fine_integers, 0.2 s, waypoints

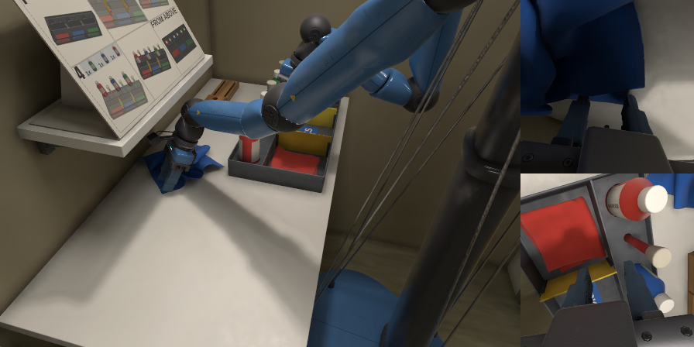R 380 -143 196, 25 3 -97, 97 5 25, 40. L 637 104 19, 32 33 -89, -72 69 0, 40. Base. Camera 96 777 704, 28 -73 -62, -92 -38 3
37979,-14277,19630,20435,21485,2958,4016,63736,10449,1931,-10529,24780,2596,3959,0,0,0

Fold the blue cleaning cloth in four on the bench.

37985,-14281,19627,20436,21487,2959,4016,63808,10409,1632,-10559,24814,2560,3959,-12,0,-1
